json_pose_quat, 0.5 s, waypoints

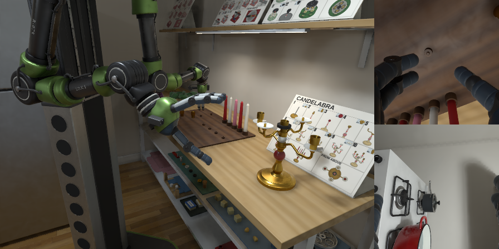R 436 -285 343, 97 -18 -14, 14 -2 99, 126, tips 0 -75 146, 12 74 147, -12 74 147. L 244 614 125, 1 -2 -100, -5 100 -2, 42, tips 0 30 146, 12 -29 147, -12 -29 147. Base. Camera 504 -754 535, -23 90 -36, 97 25 0
{"right": {"position": [0.436, -0.285, 0.343], "rotation": [0.505, 0.579, 0.484, 0.419], "gripper": 0.126, "thumb": [0.000, -0.075, 0.146], "index": [0.012, 0.074, 0.147], "middle": [-0.012, 0.074, 0.147]}, "left": {"position": [0.244, 0.614, 0.125], "rotation": [0.006, -0.024, 1.000, -0.009], "gripper": 0.042, "thumb": [0.000, 0.030, 0.146], "index": [0.012, -0.029, 0.147], "middle": [-0.012, -0.029, 0.147]}, "base": [0.000, 0.000, 0.000]}

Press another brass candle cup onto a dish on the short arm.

{"right": {"position": [0.436, -0.284, 0.343], "rotation": [0.505, 0.579, 0.483, 0.419]}, "left": {"position": [0.165, 0.716, 0.082], "rotation": [0.004, -0.090, 0.996, -0.001], "thumb": [0.000, 0.031, 0.146], "middle": [-0.012, -0.029, 0.146]}}
